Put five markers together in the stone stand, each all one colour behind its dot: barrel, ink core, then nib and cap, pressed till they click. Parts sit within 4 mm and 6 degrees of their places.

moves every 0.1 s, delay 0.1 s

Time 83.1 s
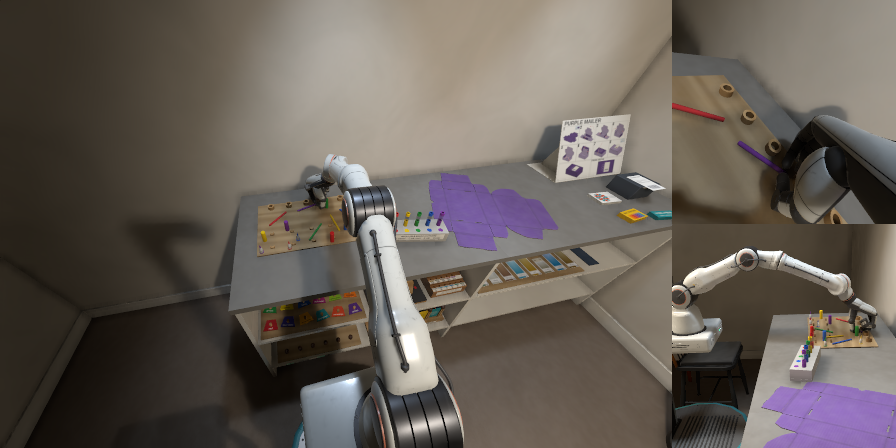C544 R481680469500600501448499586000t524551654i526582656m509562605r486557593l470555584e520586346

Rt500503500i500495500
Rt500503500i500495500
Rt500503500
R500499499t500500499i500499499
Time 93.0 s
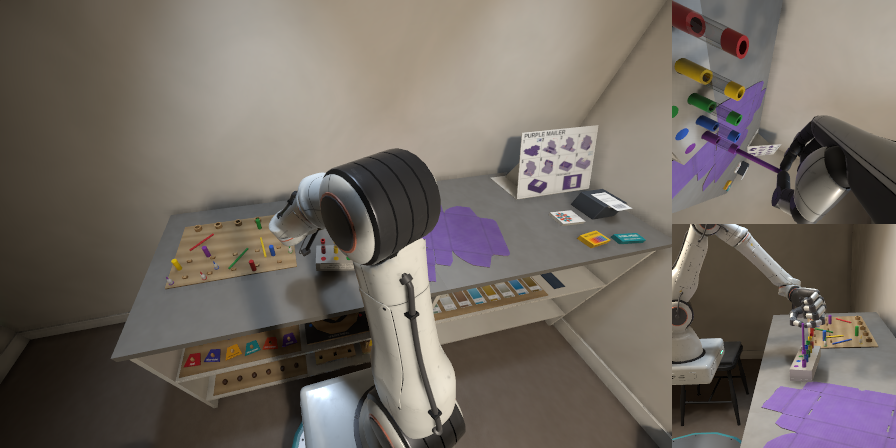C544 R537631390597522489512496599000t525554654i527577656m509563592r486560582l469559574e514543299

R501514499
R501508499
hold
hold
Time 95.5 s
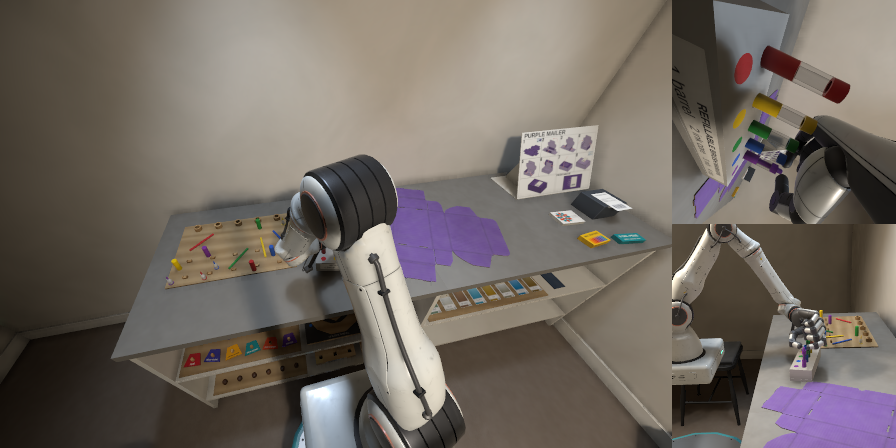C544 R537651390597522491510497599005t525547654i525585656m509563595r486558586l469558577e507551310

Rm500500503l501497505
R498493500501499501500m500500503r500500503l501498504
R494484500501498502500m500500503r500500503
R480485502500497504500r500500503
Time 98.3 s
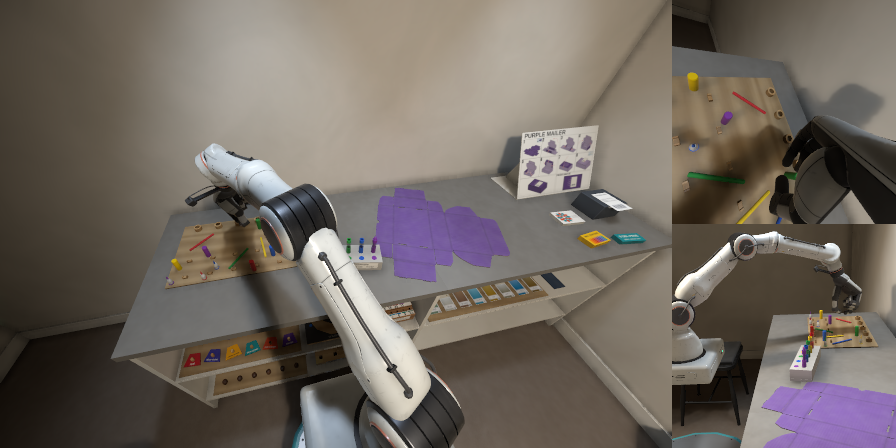C544 R414657413529595493433526570006t525546654i525587656m509562606r486557594l470555584e488570321

R453504510502492515500
R452505509503493514500
R453506509503494513500
R461509508503495511500
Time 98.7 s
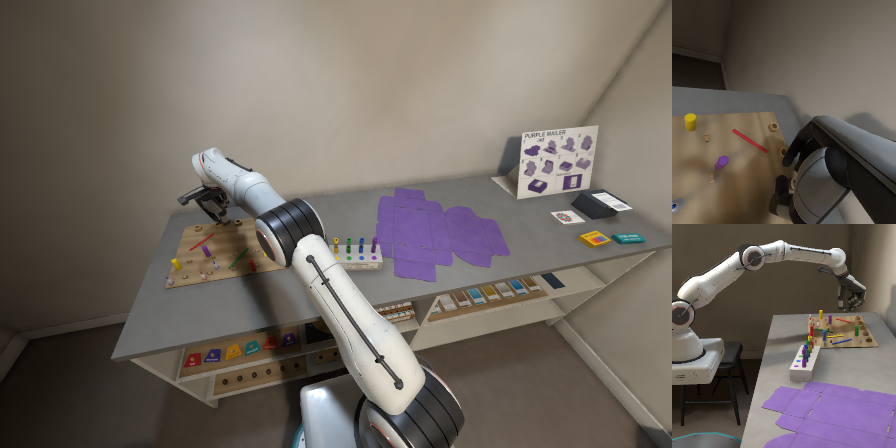C544 R391660418511599497421510561006t525546654i525587656m509562606r486557594l470555584e482582326

R475514506502497508500
R488512503502499505500
R496506501501500503500
hold
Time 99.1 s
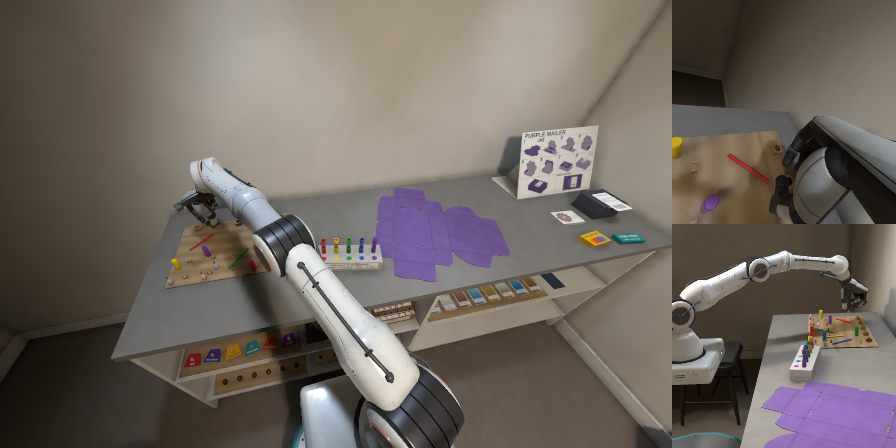C544 R379665420501600501417500556006t525547654i525587656m509562606r486557594l470555584e478593329

hold
hold
hold
hold
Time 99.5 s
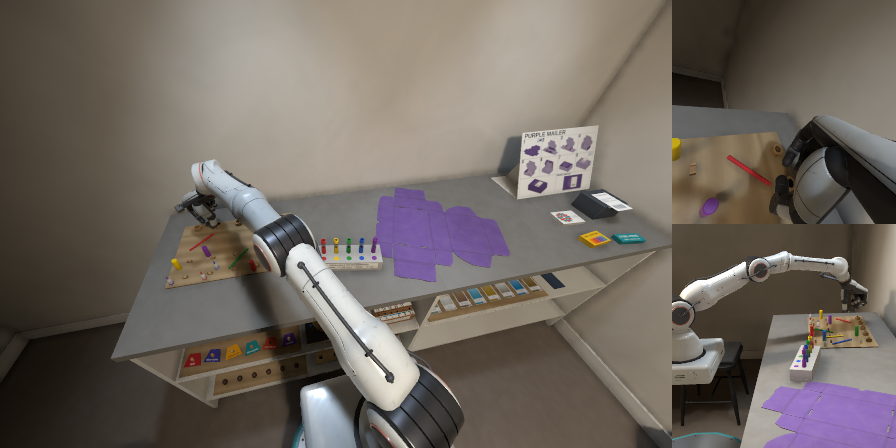C544 R378665420499600501417499556006t525547654i525587656m509562606r486557594l470555584e478593329

hold
hold
R502498499
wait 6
R501505498
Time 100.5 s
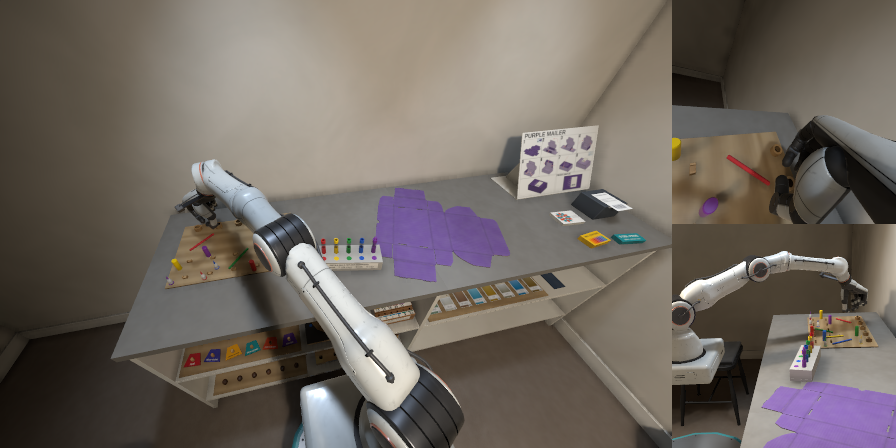C544 R378665420499600501417499556006t525547654i525587656m509562606r486557594l470555584e479592329

R502513497499500501500
R502520497
R502522499
R501523499
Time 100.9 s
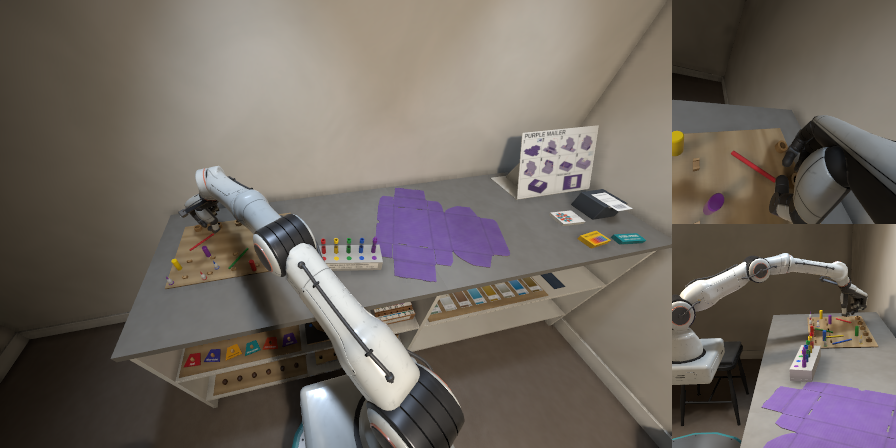C544 R378671420499600500417499556006t525547654i525587656m509562606r486557594l470555584e479593329

R501521499
R501516499
R501509499
R501504500
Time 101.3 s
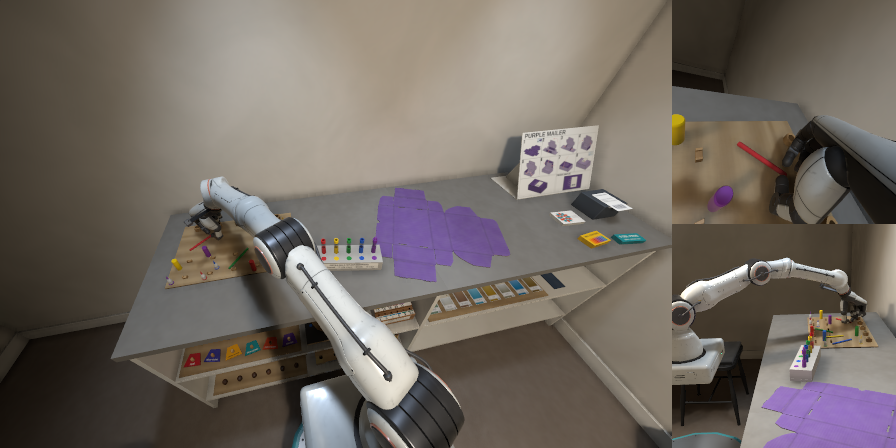C544 R378680420499600500417499556006t525547654i525587656m509562606r486557594l470555584e478596330

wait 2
Ri499501501
Rt500503500i500498501
Rt500505500i500496501
R502499499
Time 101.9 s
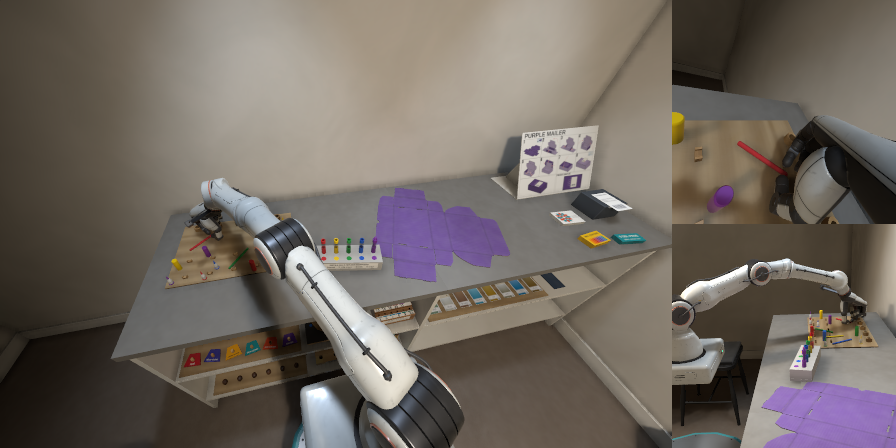C544 R378680420498600500417499556004t525548654i525585656m509562606r486557594l470555584e478596330

Rt500504500i501495500
Rt500503500i501495500
hold
Rt500503500i500496500
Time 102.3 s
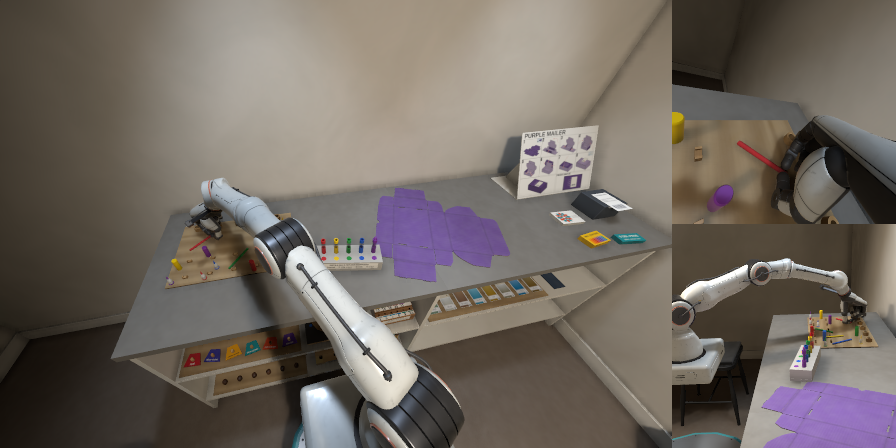C544 R378680420498600500417499556000t525553655i526579656m509562606r486557594l470555584e478596330

Rt500503500i500496500
Rt500499500i499500500
Rt500501499i500499499m500500498r499501498l501500499
Rt500502498i500498498m500499495r500500496l501501496
R501495499t500504498i500497499r500500496
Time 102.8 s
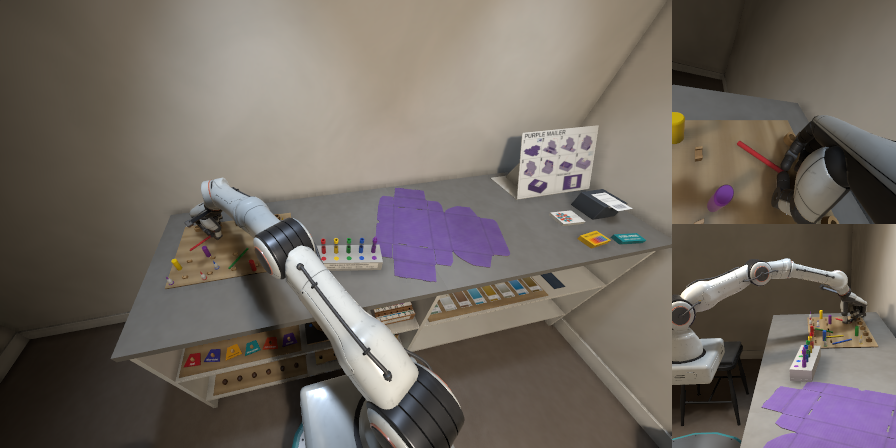C544 R378680420499600500417499556000t524553655i526578656m509562605r486557593l470555584e478596330

R501491499m500500495r500500496l501501496
R501487499m500500495r500500496l501501497
R501485499i501497499r500500496l500501497
R501477500t501503499m500500496r500501496l500501497
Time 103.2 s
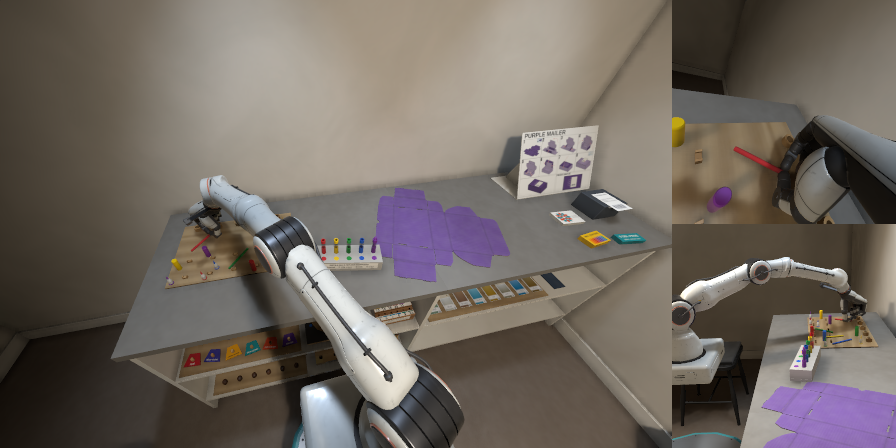C544 R378677420499600500417499556000t524554654i526577656m510562598r486557587l470557579e478595330

R501468500m500500496r500501496l500501497
R501465499
R501468499i500497498m500501497r499501498l500501498
R501480499
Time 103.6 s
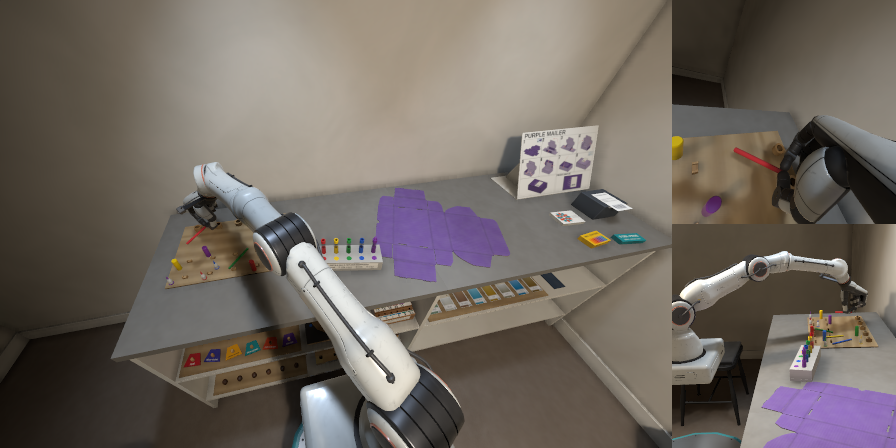C544 R378665420498600500417499556000t524554654i527577656m510562594r486558583l470558575e479591329

Rm500501498r499502499
hold
hold
R512495496501501499500
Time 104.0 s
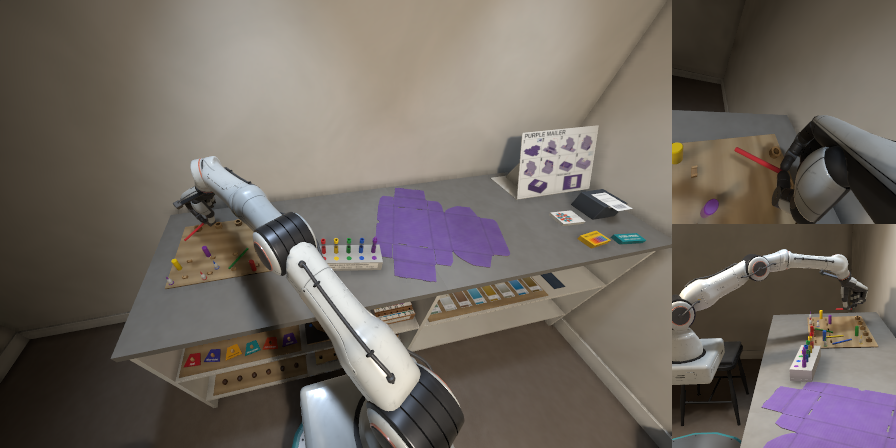C544 R378662420499600500417499556000t524554654i526577656m510563591r486560582l469559575e479591329

R523491493503502498500
R533485490506504497500
R537485488507506495500
R540485486509508493500
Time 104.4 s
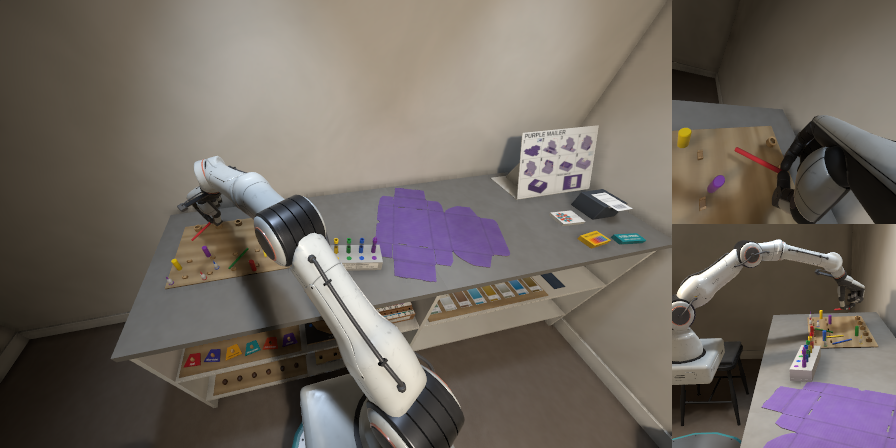C544 R389658417502600506420498560000t524554654i526577656m510563591r486560582l469559575e484577324

R542485485510509490500
R542484485511510489500
R541484486511511488500
R539485487511511487500
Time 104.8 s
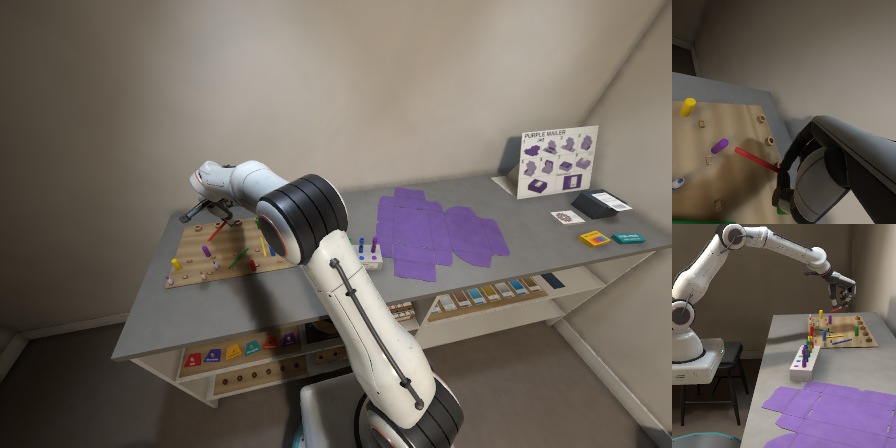C544 R407652412515597519429497571000t524554654i526577656m510563591r486560582l469559575e492559311

R537486488511510486500
R536487489510511486500
R535487489509511486500
R534488490509511486500
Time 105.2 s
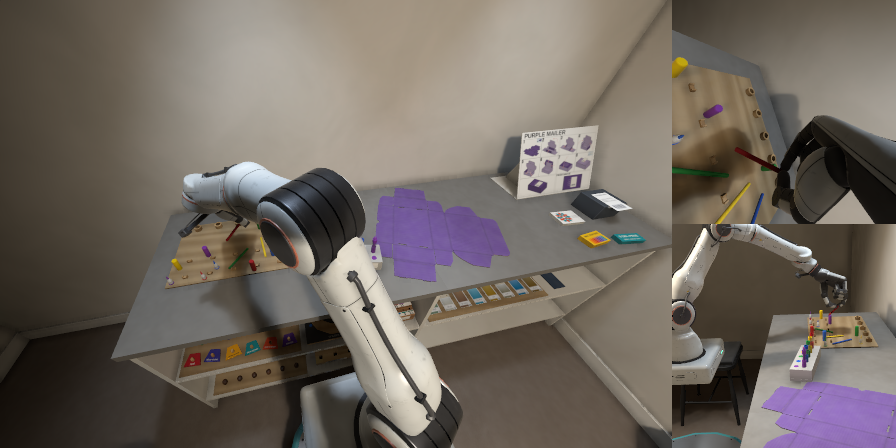C544 R424647408535589529441497581000t524554654i526577656m510563591r486560582l469559575e496551302

R534488491509511486500
R534487490509511485500
R533488490508511485500
R534489491507512485500
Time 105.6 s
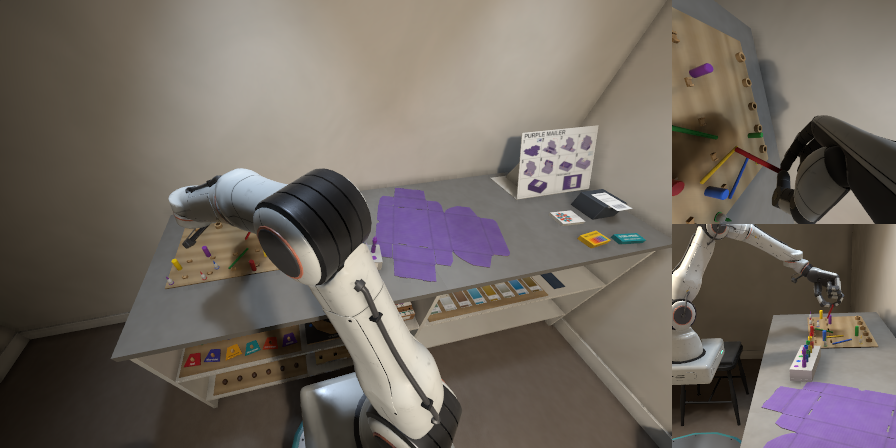C544 R439641403556576533453497588000t524554654i526577656m510563591r486560582l469559575e497548297

R535489491506512484500
R535488491506511484500
R535488491506511484500
R538488491505512484500
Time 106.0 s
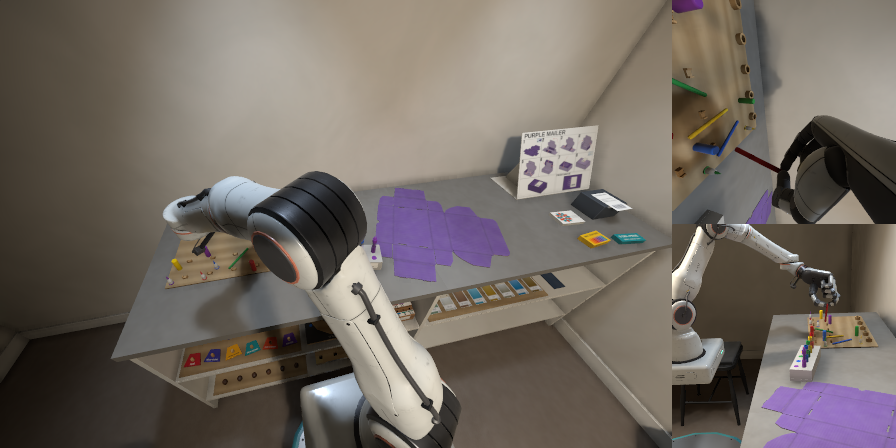C544 R455636399575560529467497594000t524554654i526577656m510563591r486560582l469559575e496548296

R540488491504512483500
R541488491503511484500
R544487490503511484500
R546486489503511484500
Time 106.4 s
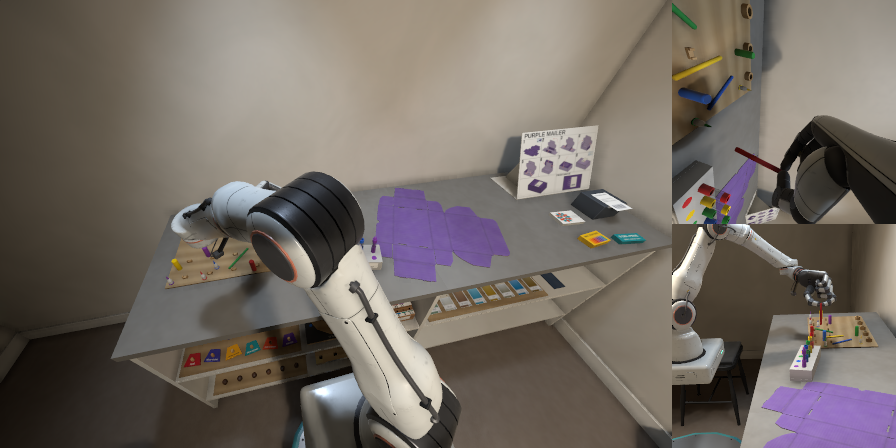C544 R473630395590541518481497598000t524554654i526577656m510563591r486560582l469559575e495549296

R547486489502511485500
R540492491501508489500
R527502493501505493500
R515506496
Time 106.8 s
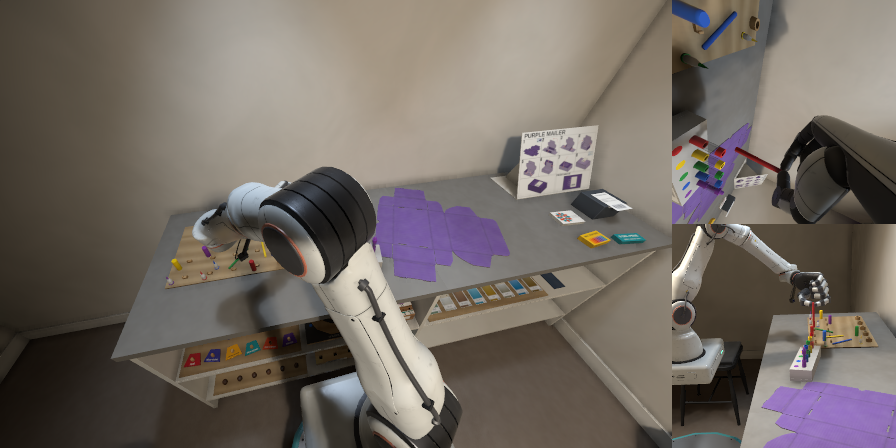C544 R491625390597524508493497600000t524554654i526577656m510563591r486560582l469559575e498548297

R507503498
R503500499
hold
hold
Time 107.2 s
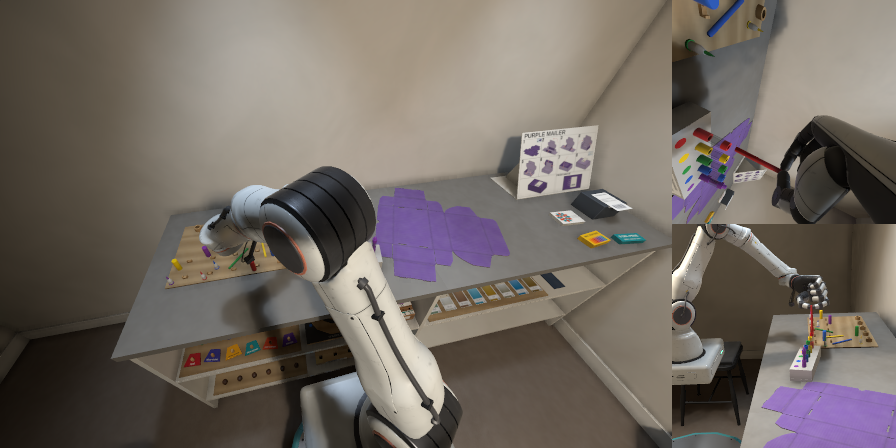C544 R494627390597522507494496600000t524554654i526577656m510563591r486560582l469559575e498548298

hold
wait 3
R502502498499500499500
R502505498
R501504498499500499500
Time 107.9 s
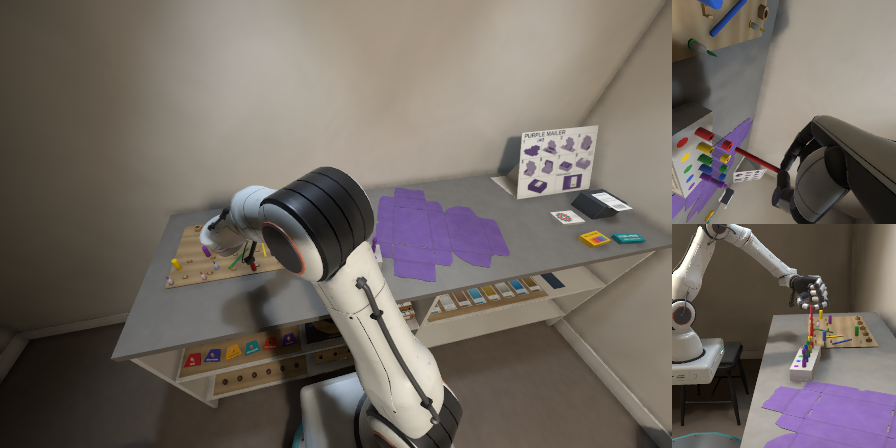C544 R494628389598521506494498600000t524554654i526577656m510563591r486560582l469559575e498548298

R501502499
R501502499
R502504500
R502507499
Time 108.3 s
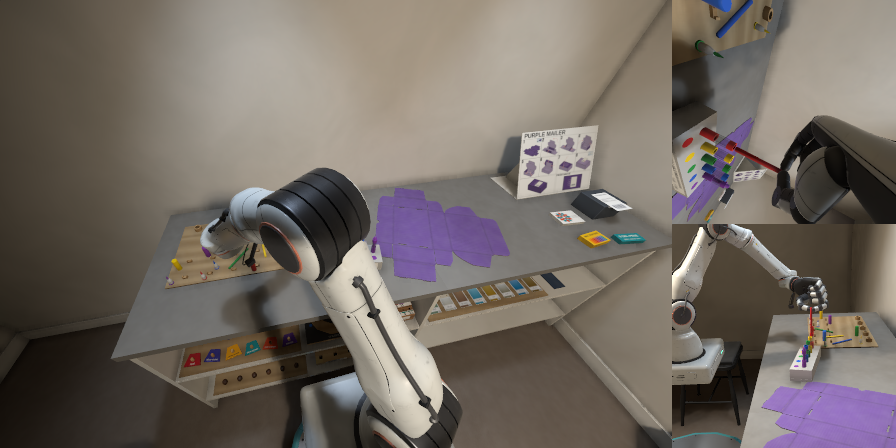C544 R494629389598520506494498600000t524554654i526577656m510563591r486560582l469559575e497549299

R501510499
R501513499
R501514500
R502509499
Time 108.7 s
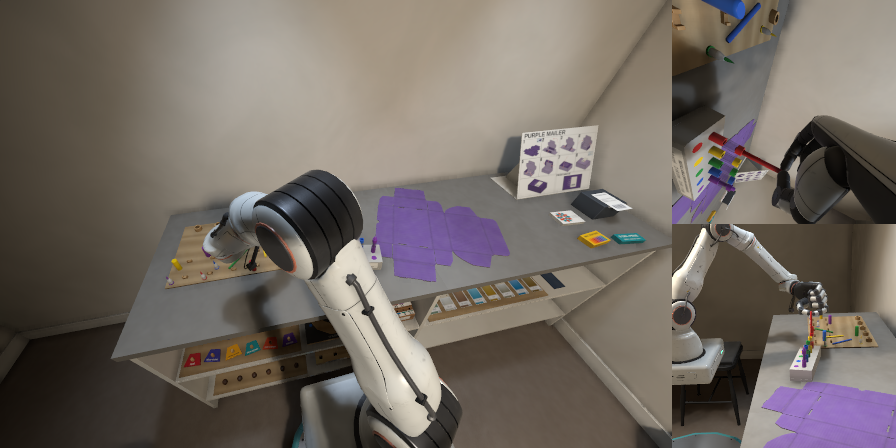C544 R494634389598520506494498600000t524554654i526577656m510563591r486560582l469559575e495551300

hold
hold
hold
R501510500
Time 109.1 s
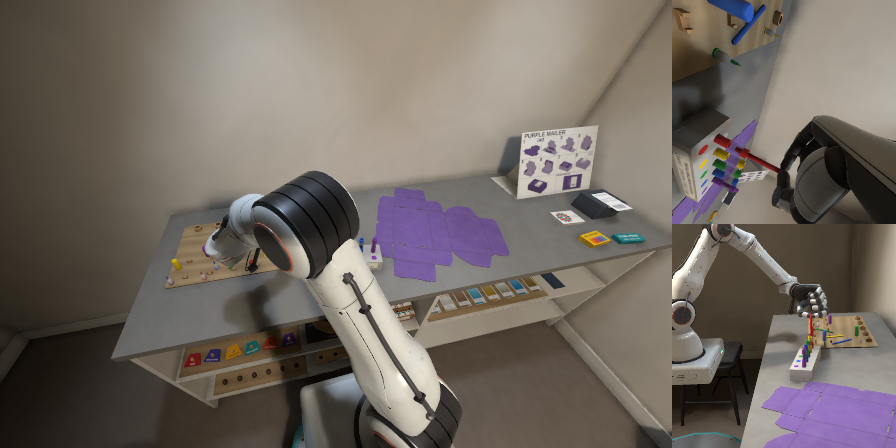C544 R494636389598520506494498600000t524554654i526577656m510563591r486560582l469559575e494551301

R501520500
R501527500
R501526499
R502522499
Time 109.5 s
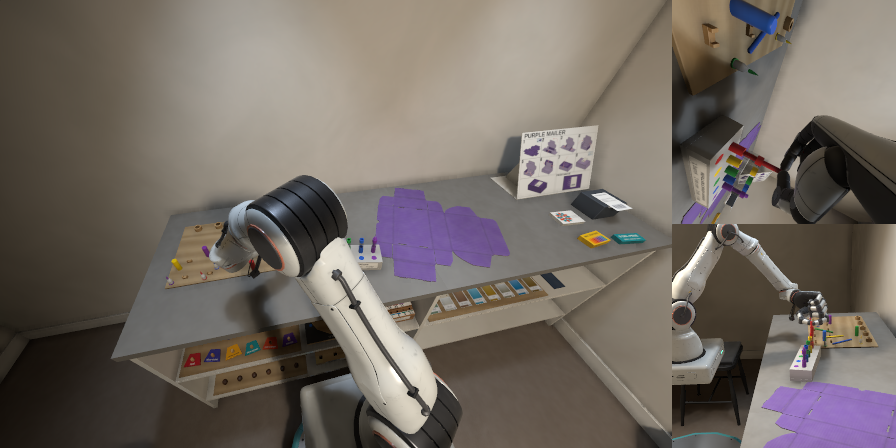C544 R494645389598520506494498600000t524554654i526577656m510563591r486560582l469559575e491555304

R502515499
R502507499
R501502499
Rt500502500i501496498r500501499
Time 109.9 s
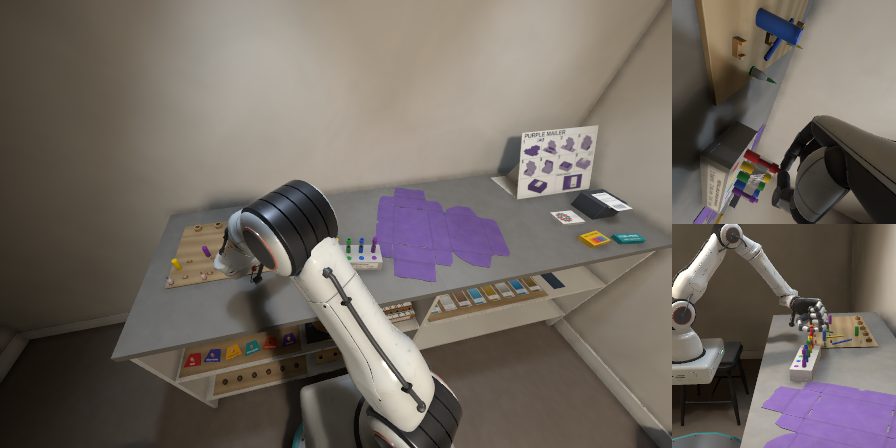C544 R494651389598520506494498600000t525554654i526577656m510563591r486560582l469559575e488558306

hold
Ri501497498
R501499500500499500500t500501499i500499499r500499500
R501499499500498500500t500500499i500501500
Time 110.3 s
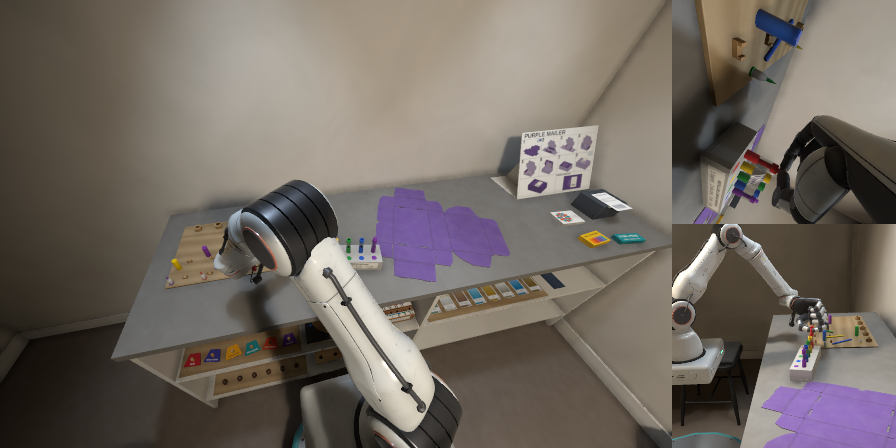C544 R494651389598520506494498600000t524554655i527577656m510563591r486560582l469559574e488558306

Rt500499500i499502500
Rt500498500i499502500
R501499500t500497500i499503500
Rt500493500i499508500m500499506r500499505l500499502
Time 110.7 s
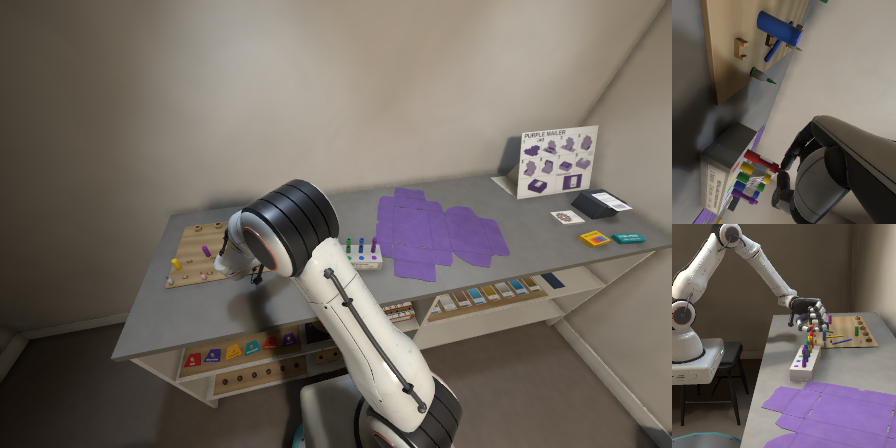C544 R494651389598520508492498600000t524553654i526579656m510563591r486559582l469559574e489557306

Rt500495500m499500506r500499506l501496505
Rt500496500m499499505r500499504
R501497499m500500503r500500503l500499503
R497490500500499502500m500500503r500500503l500500502
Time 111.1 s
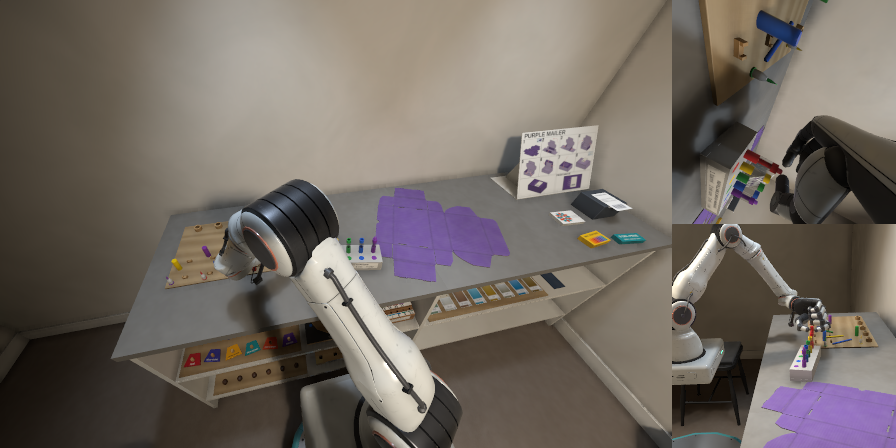C544 R494651389598520508492498600005t524547654i525586656m509562597r486558587l470555579e489557306

R491484501499499504500m500500503l501500502
R481488502494500507500m500500503r500500503l501499503
R474498504489500510500m500500503r500500503
R473503504486500512500m500500503r500500503l500500503
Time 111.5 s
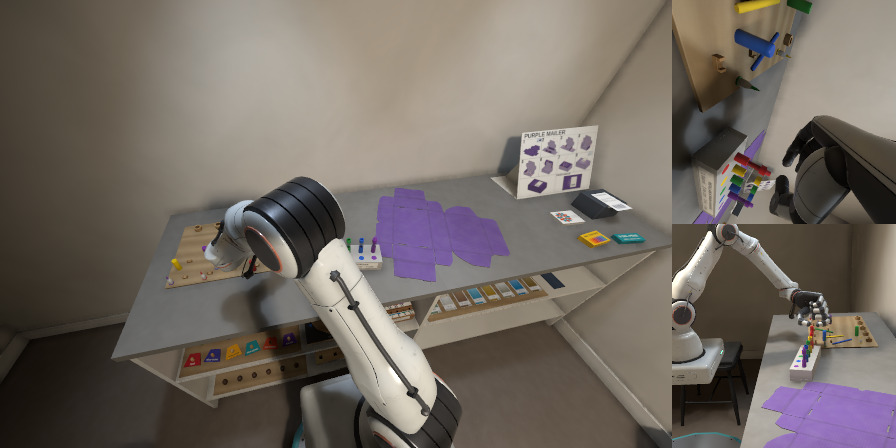C544 R487647390596528507492504600006t524546654i525587656m509562601r486558591l470555582e490555303

R477503504485500512500m500500503r500499502
R480501504485499512500m500500503
R482501503486498512500r500499501
R482501503486497513500
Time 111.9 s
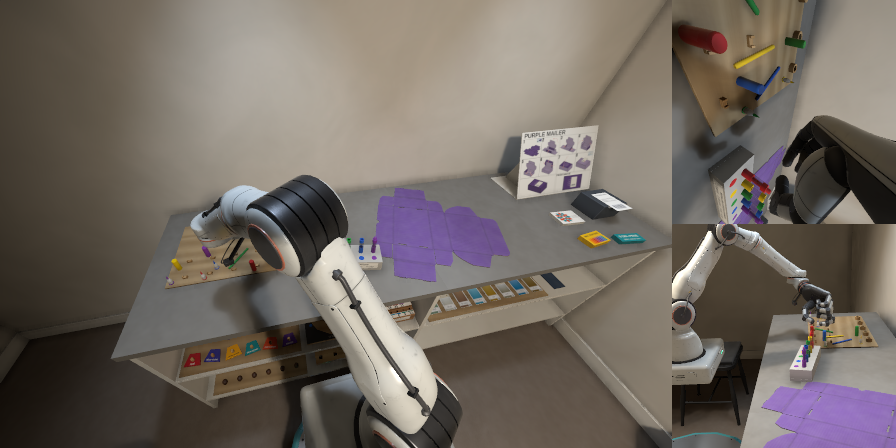C544 R477649392590544500488524596006t524547654i525587656m509561604r486557593l469555584e492555304

R483501503487496513500
R484501503487495514500
R484501502487495514500
R485501502488495514500
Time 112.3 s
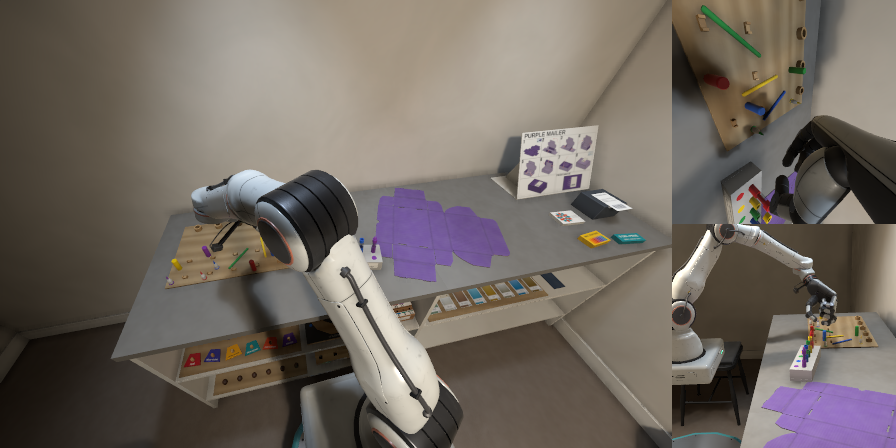C544 R468651393581559495476540589006t524547654i525587656m509561605r486557594l469555584e495553304

R485501502489494514500
R485501502490493515500
R485501503491493515500
R485502502491492516500
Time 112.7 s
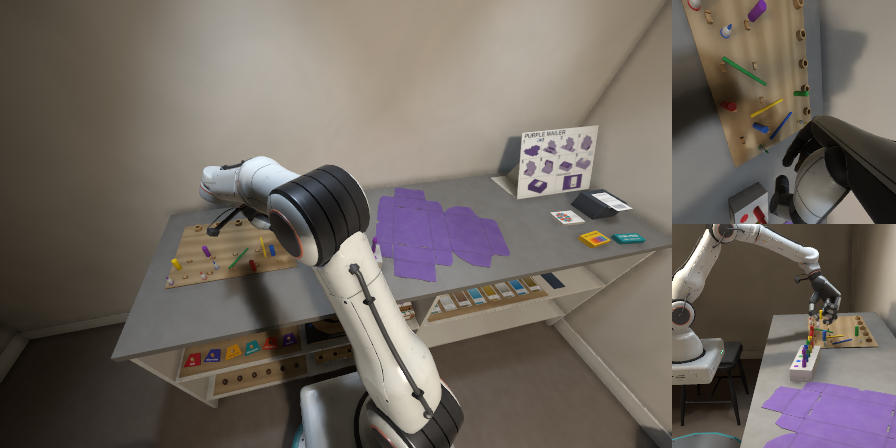C544 R460652394569572492459548578006t524547654i525587656m509561605r486557594l469555584e498552305

R485503502492492516500
R484502502493492517500
R483502502494493517500
R483502502496493517500
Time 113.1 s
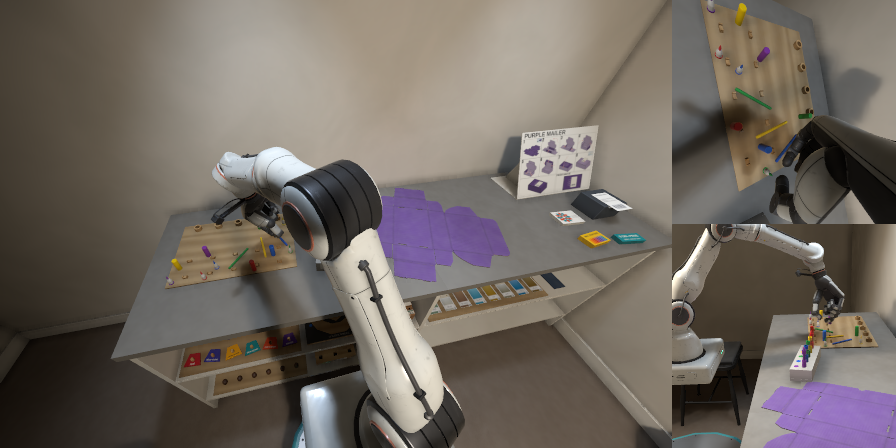C544 R451654395553585491440545566006t524547654i525587656m509561605r486557594l469555584e502551307

R482503502497492518500
R481504502498493518500
R479505502499494518500
R476506502501494519500
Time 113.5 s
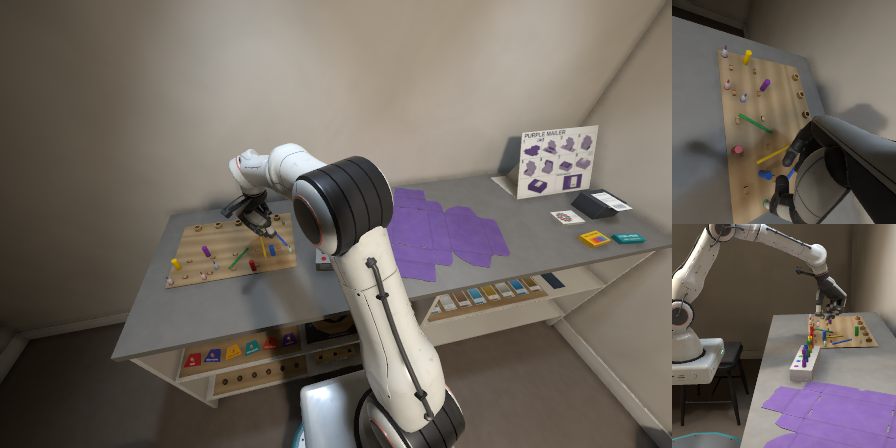C544 R441656396532595492423530556006t524547654i525587656m509561605r486557594l469555584e505550308

R473507503502494519500
R467509503504495518500
R465511504505497516500
R472515502503499511500
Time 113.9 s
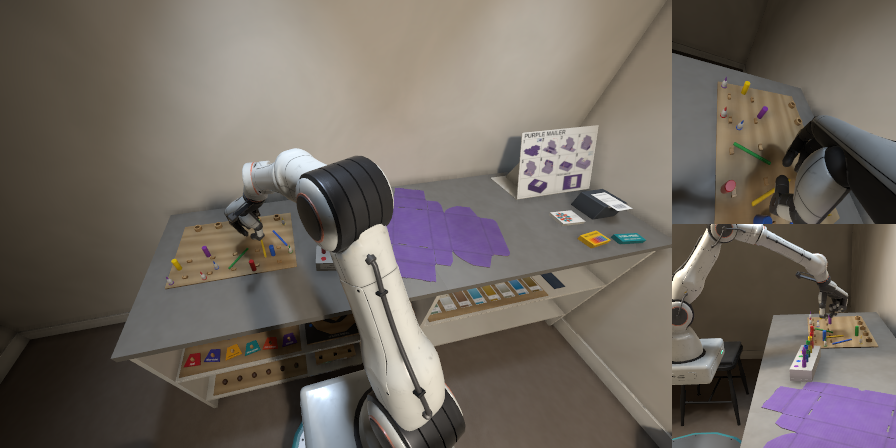C544 R425660398508600498414508550006t524547654i525587656m509561605r486557594l469555584e506551309

R483516501502500506500
R492512500501500503500
R497505499
hold
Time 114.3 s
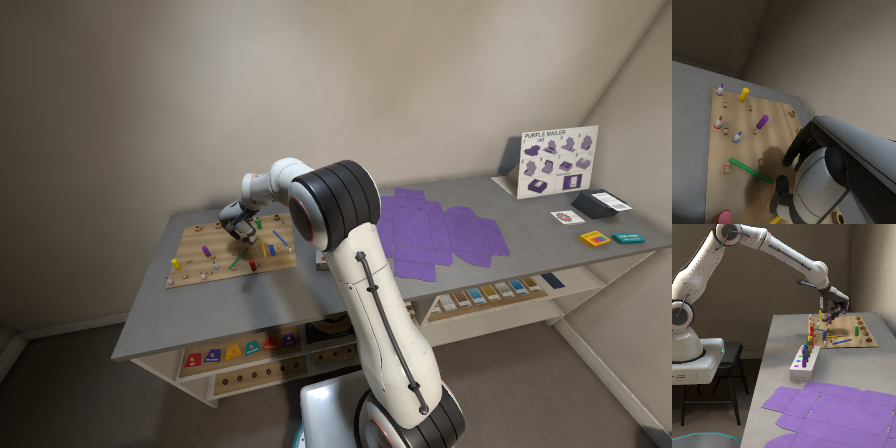C544 R418665400500600501413500549006t524547654i525587656m509561605r486557594l469555584e503554312

R501500498500500501500
hold
hold
hold
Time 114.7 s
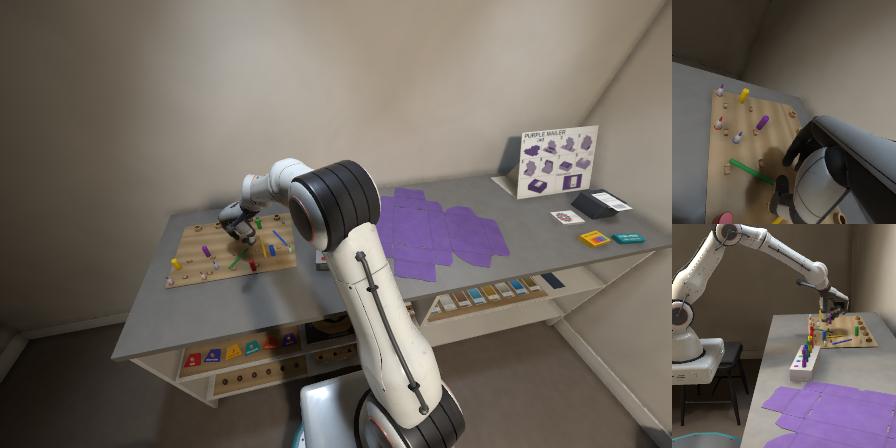C544 R418665399499600501413499549006t524547654i525587656m509561605r486557594l469555584e503554312

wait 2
R500505499
R500513499
R500519498
R500520499
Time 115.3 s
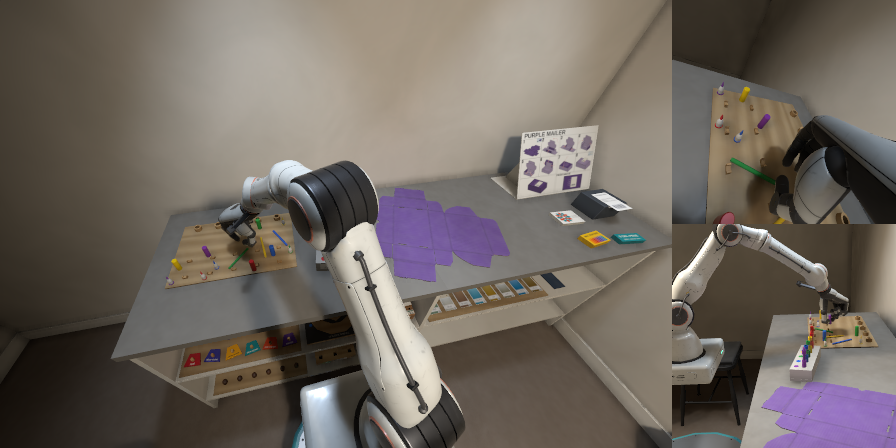C544 R418668399500600501413499549006t524547654i525587656m509561605r486557594l469555584e502555313

R501522499
R501521499
R501515499
R501509499
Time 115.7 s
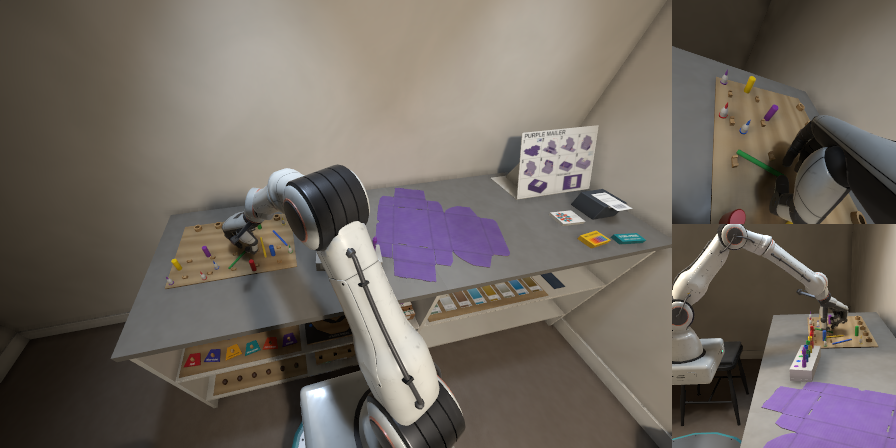C544 R417678399500600500413500549006t524547654i525587656m509561605r486557594l469555584e500558316

R501504499
hold
R501500499
Ri500500501
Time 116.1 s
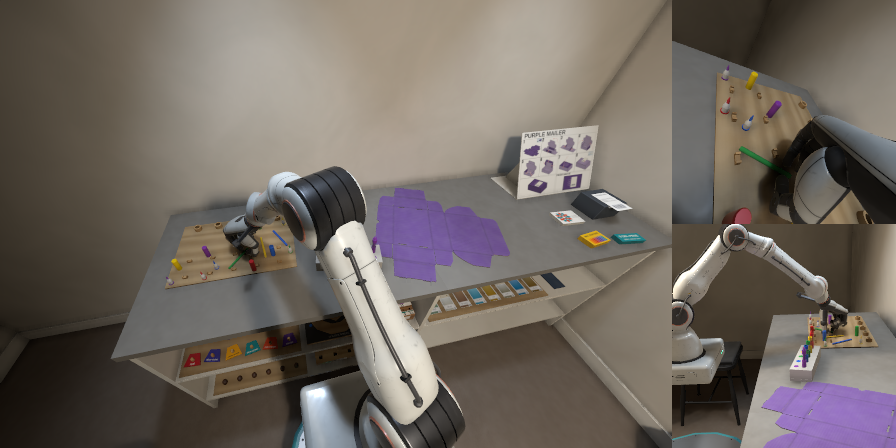C544 R417681399499600501413499549006t524547654i525586656m509561605r486557594l469555584e499559317

Rt500502500i500498501
Rt500505501i500496501
R501499499t500505500i500496500
Rt500504500i500495500
Rt500503500i501495500
hold
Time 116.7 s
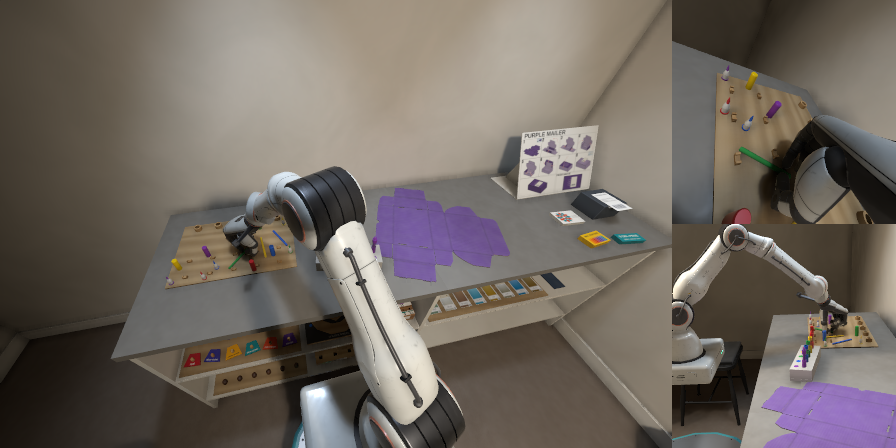C544 R417681399499600501413499549000t524551655i526583656m509561605r486557594l469555584e499559317

Rt500503500i501496500
Rt500504500i500496501
Ri500496501
Rt500501499i500499499r500500499
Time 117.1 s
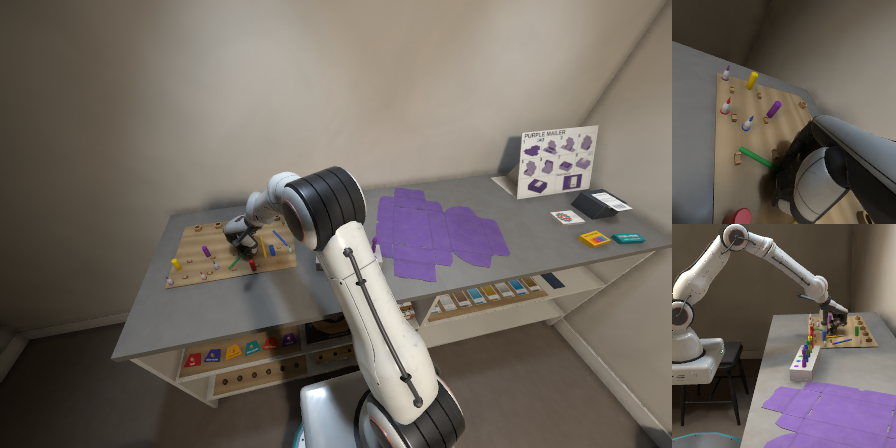C544 R417680399499600501413499549000t524554655i527578657m509561605r486557594l469555584e499559317

Rt501502497i501498497m500500496r500501496l501501497
Rr500500496l501501496
Rt500504498i500496498m500500495r500500496
R501495499i500496499m500500495r500500496l501501496
